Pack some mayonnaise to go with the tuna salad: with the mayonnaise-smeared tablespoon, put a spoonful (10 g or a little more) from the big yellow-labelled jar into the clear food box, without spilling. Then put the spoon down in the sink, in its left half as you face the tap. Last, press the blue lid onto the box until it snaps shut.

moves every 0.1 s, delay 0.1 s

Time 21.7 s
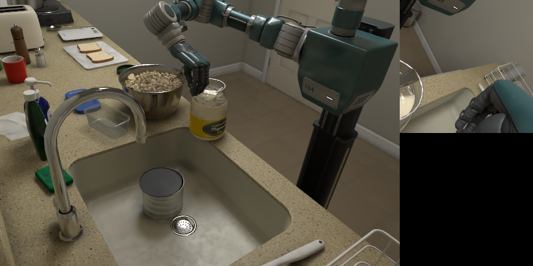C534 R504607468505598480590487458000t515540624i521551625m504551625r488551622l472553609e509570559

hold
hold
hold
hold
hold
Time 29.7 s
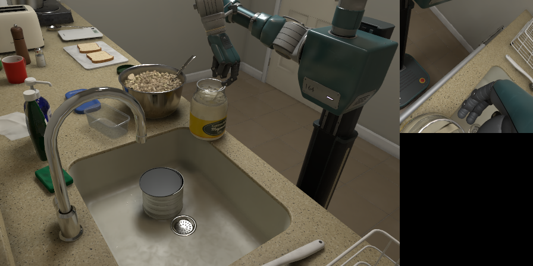C534 R524605487483597516570524433026t515526624i524567625m506567625r490540565l479539559e519568572

R503506501l500500501
R502506500
R502504499500501500500
R502502499
R502501500500500500500
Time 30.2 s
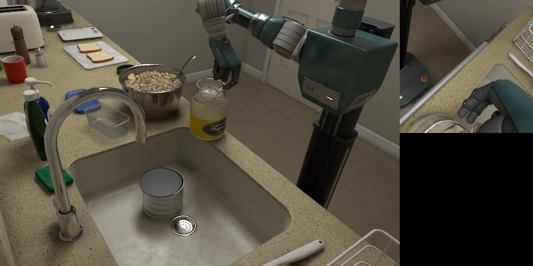C534 R524608487483597517570524433029t515524624i524569625m506569625r490540566l479539560e519569572

hold
hold
hold
R501500499
hold
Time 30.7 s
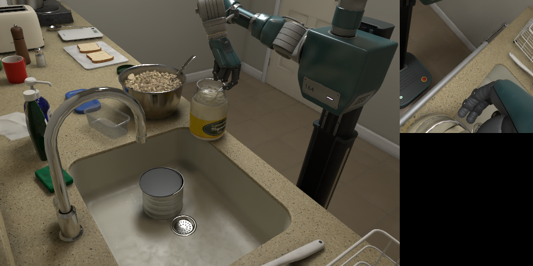C534 R524608487483597517570524433029t515524624i524569625m506569625r490540566l479539560e519569573

hold
hold
hold
hold
hold
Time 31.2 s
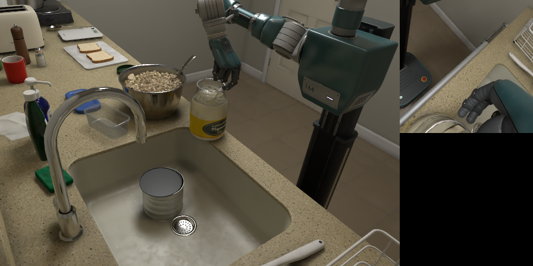C534 R524608487483597517570524433029t515524624i524569625m506569625r490540566l479539560e519569572

hold
hold
hold
hold
hold
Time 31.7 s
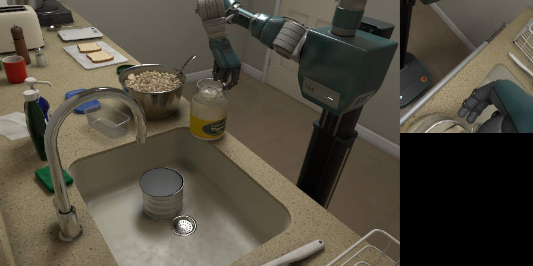C534 R524608487483597517570524433029t515524624i524569625m506569625r490540566l479539560e519569572

hold
hold
hold
hold
hold
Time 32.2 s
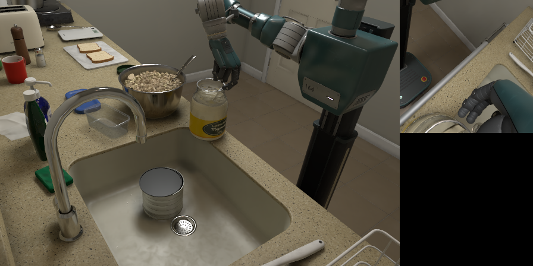C534 R524608487483597517570524433029t515524624i524569625m506569625r490540566l479539560e519569572

hold
hold
hold
hold
hold
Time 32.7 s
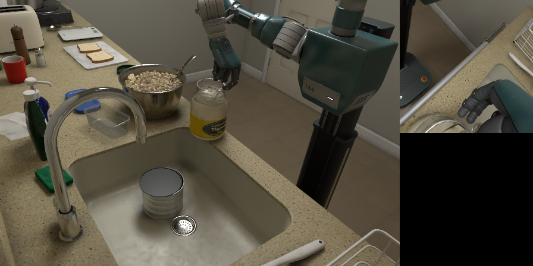C534 R524608487483597517570524433029t515524624i524569625m506569625r490540566l479539560e519569572

hold
hold
hold
hold
hold
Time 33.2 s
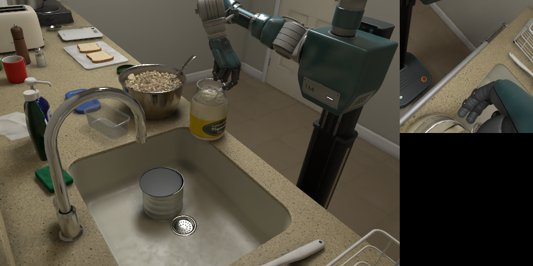C534 R524608487483597517570524433029t515524624i524569625m506569625r490540566l479539560e519569572

hold
hold
hold
hold
hold
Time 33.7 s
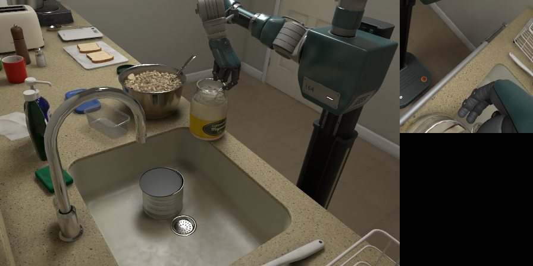C534 R524608487483597517570524433029t515524624i524569625m506569625r490540566l479539560e519569572

hold
hold
hold
hold
hold
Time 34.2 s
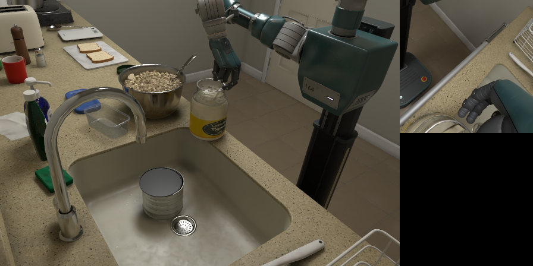C534 R524608487483597517570524433029t515524624i524569625m506569625r490540566l479539560e519569572

hold
hold
hold
hold
hold
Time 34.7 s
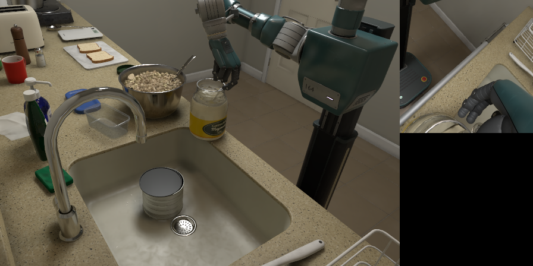C534 R524608487483597517570524433029t515524624i524569625m506569625r490540566l479539560e519569572

hold
hold
hold
R500501500
R499503499
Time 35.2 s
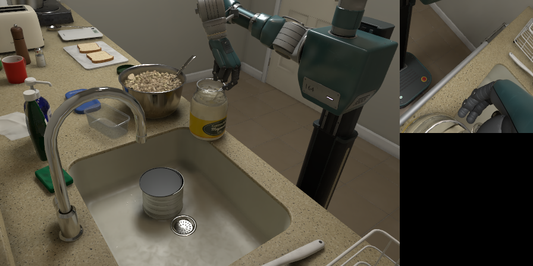C534 R524608487483597517570524433029t515524624i524569625m506569625r490540566l479539560e519569573

R498505499
R498505500
R498502501
R499500501
R499499502
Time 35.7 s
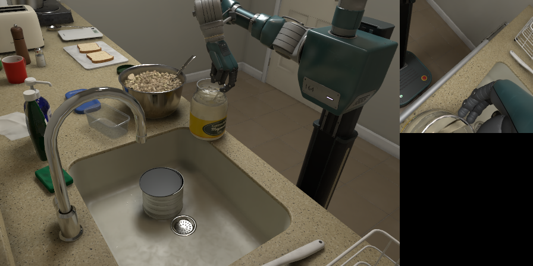C534 R522610488483597517570524433029t515524624i524569625m506569625r490540566l479539560e519570573

R499499502
R499498503
R498498503
R498498503m500496499
R497498504
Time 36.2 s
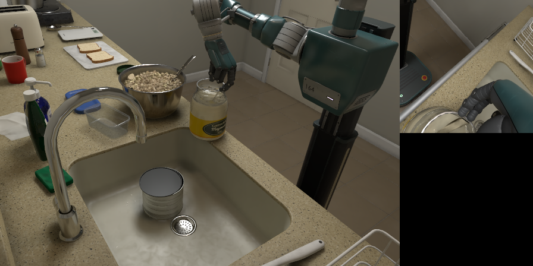C534 R521609489483597516570524433032t515524624i524570626m506573626r490540566l479539560e520570574

R497499504m500494499
R497499504i499498500m500493498
R497499504m500492498
R497499504i500498500m500492498
R498500503m500492498
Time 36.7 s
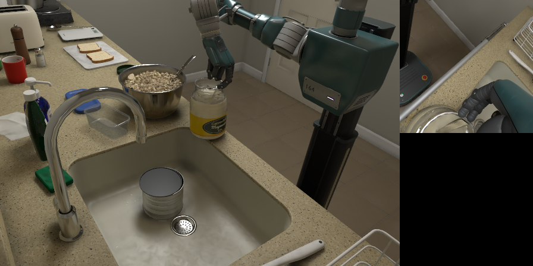C534 R519608491483597516570523433030t515524624i523569626m506571626r490540566l479539560e520571575

Ri500499500m500492498
hold
hold
Ri500501500m499493498
Ri500502500
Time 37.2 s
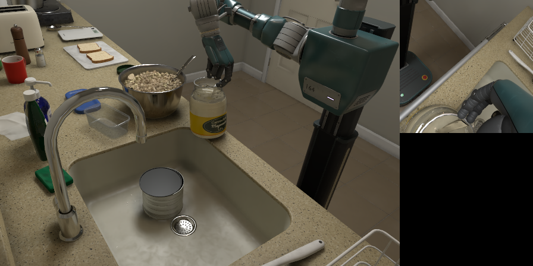C534 R519608491483597516570523433028t515524624i524567625m507569625r490540566l479539560e521571575

hold
hold
Ri500503501
Ri500504501
Rm500494499
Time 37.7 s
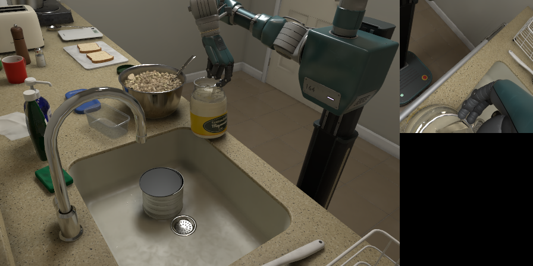C534 R519607491483597516570523433028t515524624i523567625m506569625r490540566l479539560e521571575

Ri501505501
hold
R500504499i501505501
R501505499i501505501
R502505498m500495499
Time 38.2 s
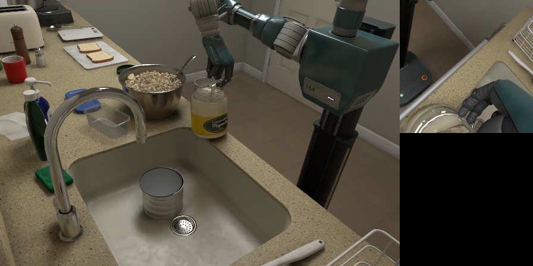C534 R519608490483597516570523433029t515524624i524571626m506566625r490540566l479539560e520571575

R504503497i500499500
R504502497i499497500m500498500
R504502498
R503503498
R503503498m500498500
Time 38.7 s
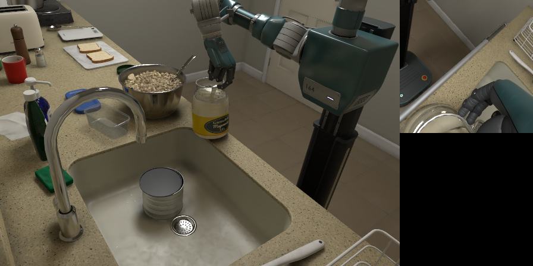C534 R521609489483597516570524433029t515524624i524570626m506567625r490540566l479539560e520571574

R503502498m500499500
R503502498i500499499
R503502498
R503502498i500498499m500499499
R503502498
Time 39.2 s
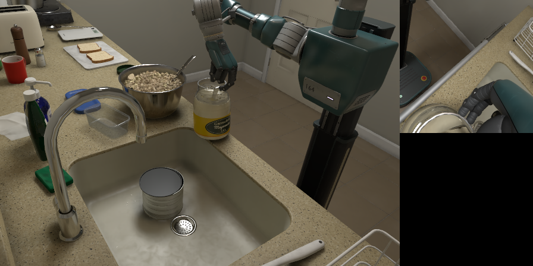C534 R522609488483597516570524433029t515524624i524570625m506568625r490540566l479539560e519570573

R503501498
R502500499i500497500m500499500
R502499499
R502498499i500496500m500499501
hold
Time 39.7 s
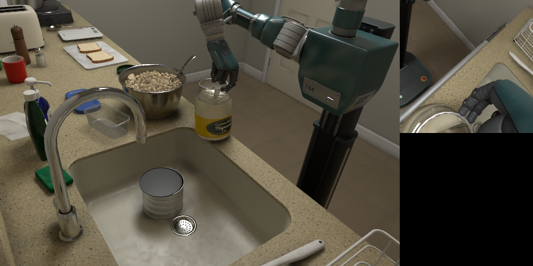C534 R523609487483597516570524433030t515524624i524571626m506569625r490540566l479539560e518570572

R501499500
Ri499495499m500499500
hold
hold
hold
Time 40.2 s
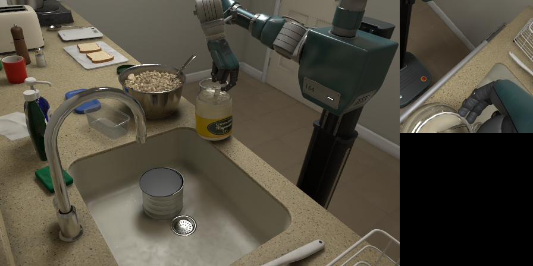C534 R523609487483597516570524433030t515524624i524570626m507568626r490540566l479539560e518569572

Ri500495499
hold
Rm500500499
Ri499495499
hold
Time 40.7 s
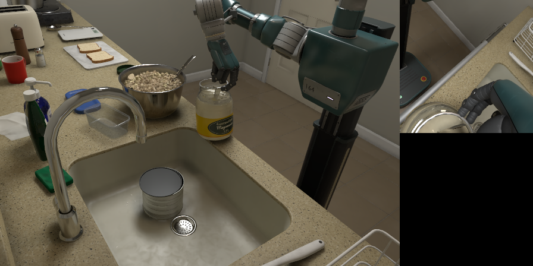C534 R523609487483597516570524433029t515524624i524569625m506568625r490540566l479539560e518569572

Rm500501500
Ri499496499
hold
hold
hold
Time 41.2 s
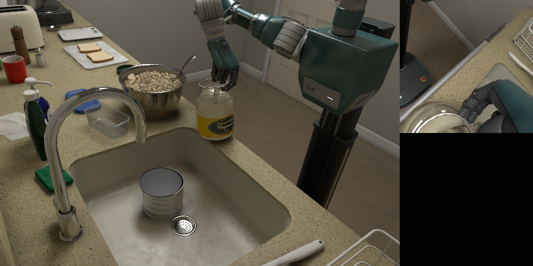C534 R523609487483597516570524433029t515524624i523568625m507569625r490540566l479539560e518569572

Ri500498500
hold
hold
Ri500498500
hold
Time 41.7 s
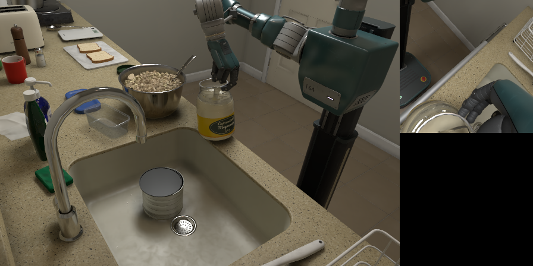C534 R523609487483597516570524433029t515524624i524568625m507569625r490540566l479539560e518569572

hold
hold
hold
Ri500498500
hold
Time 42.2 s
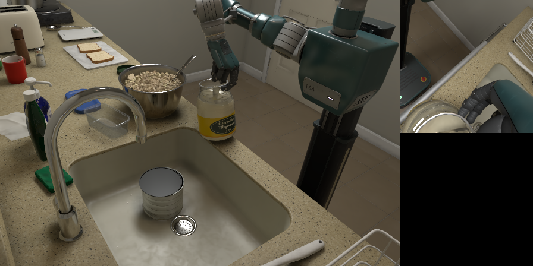C534 R523609487483597516570524433029t515524624i524568625m507569625r490540566l479539560e518569572

hold
Ri499498500
hold
hold
hold
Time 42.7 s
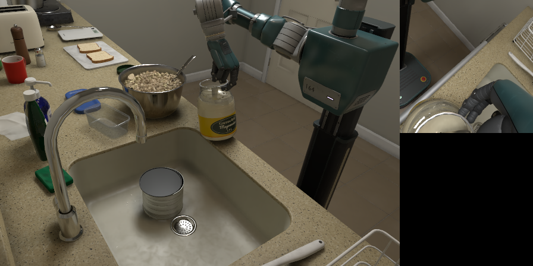C534 R523609487483597516570524433030t515524624i523569626m507569625r490540566l479539560e518569572

hold
hold
hold
Ri500497500
hold
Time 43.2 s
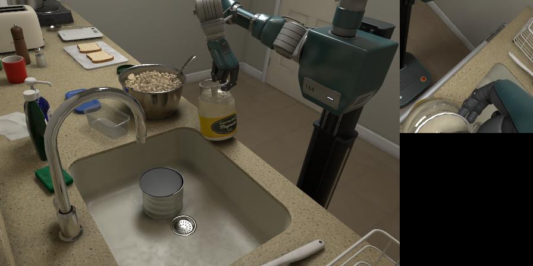C534 R523609487483597516570524433030t515524624i523569626m507569625r490540566l479539560e518569572

hold
hold
Ri500498499
hold
hold
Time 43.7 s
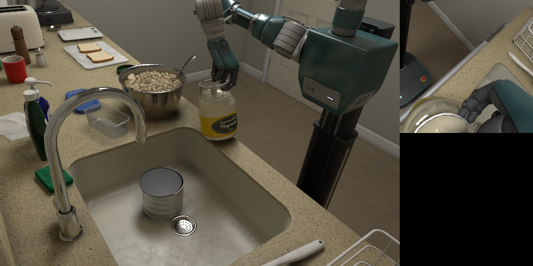C534 R523609487483597516570524433029t515524624i524568625m507569625r490540566l479539560e518569572

Ri500499500
hold
R502501499
R505502496502500502500i500499500
R508503493i500499500
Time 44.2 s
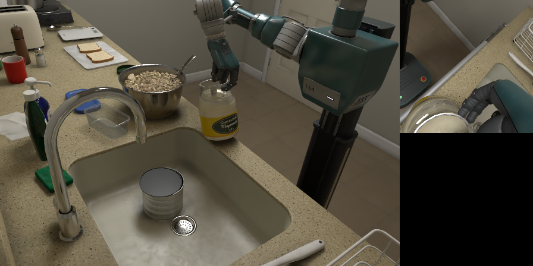C534 R524609486482597517570525433029t515524624i524568625m507569625r490540566l479539560e518569571

R510503491503500503500e495491492
R510503491503500504500e495489490
R511504491503500504500
R511504491503500503500
R510504491503500503500
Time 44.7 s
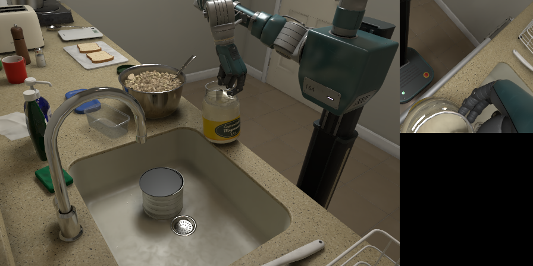C534 R529610482477595522568531434030t515524624i524571626m507569625r490540566l479539560e515564565

R509504492503500503500
R509504493i499496500
R508503493502500502500
R507503494i499495499
R507503494501499502500i499494499m500499501
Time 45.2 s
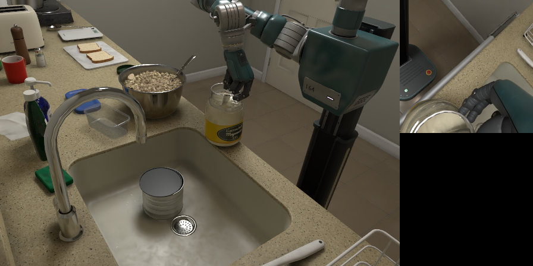C534 R533612478474593525567536435031t515524624i524571626m507570625r490540566l479539560e512560559

R507502494i499494499m500499500
R506499494501500501500i499494499
R505495495i499493499
R505490496
R504484498i500493498
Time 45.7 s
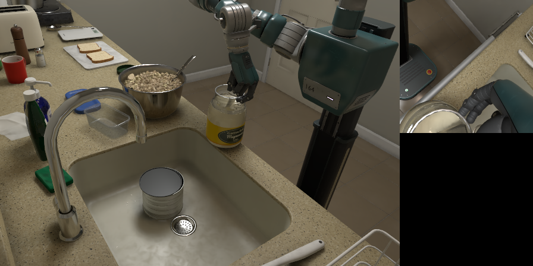C534 R535610475473593526567537436029t515524624i523568626m506569625r490540566l479539560e510557555

R503480499e504490501
R503480499i501502500
R503484498i500505501
R502492498i500505501
hold
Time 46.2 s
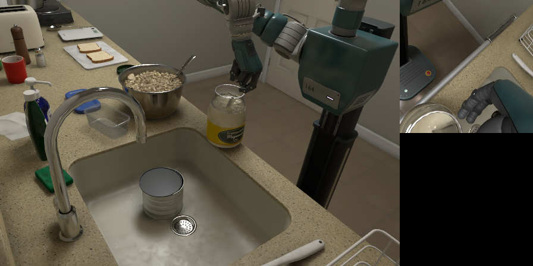C534 R536602475473593526567537436029t515524624i523568625m506569625r490540566l479539560e512553554

R501500500
hold
hold
hold
hold
